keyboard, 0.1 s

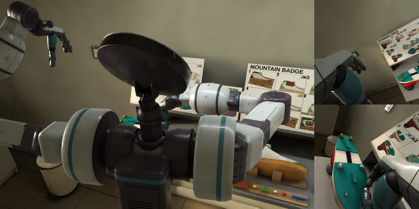R -68 1005 1317, 0 100 0, -48 0 88, 3, tips 25 41 134, 27 73 136, 9 56 92. L -478 534 1241, 0 100 0, -24 0 -97, 119, tips 21 14 152, 30 -130 154, 6 -130 154. Base. Camera 1216, -6 56 83, 99 10 0

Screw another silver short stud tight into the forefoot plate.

R> z5 thumb -3 1 -1 index 3 0 -1
